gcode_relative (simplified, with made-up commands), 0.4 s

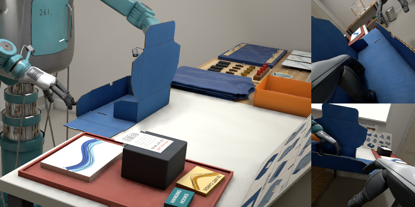R 313 -181 835, 28 49 -82, 95 -28 16, 90, tips 15 -6 124, 21 99 125, 4 99 125. L 512 35 817, 1 -1 -100, -33 94 -1, 65, tips 17 -6 124, 21 -86 125, 4 -85 125. Base. Camera 1071 -1217 1281, -37 87 -32, 90 42 9

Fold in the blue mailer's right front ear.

T1 G91 G1 X26.3 Y10.4 Z0.6 A-5.1 B2.7 C0.5 S89.9
T2 G91 G1 X0.0 Y0.0 Z0.0 A0.0 B0.0 C0.0 S64.3
